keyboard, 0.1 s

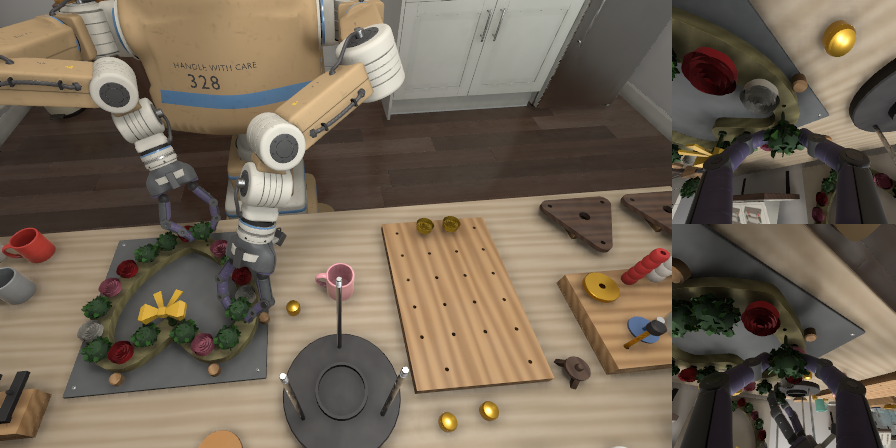R -291 574 435, 32 83 -45, 81 0 58, 30, tips 0 -21 145, 0 25 146. L -177 574 259, -28 83 -49, 87 0 -49, 30, tips 0 23 145, 0 -24 146. Base. Camera 655, -1 79 62, 100 1 0

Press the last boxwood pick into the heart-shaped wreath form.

R> x15 L> x15
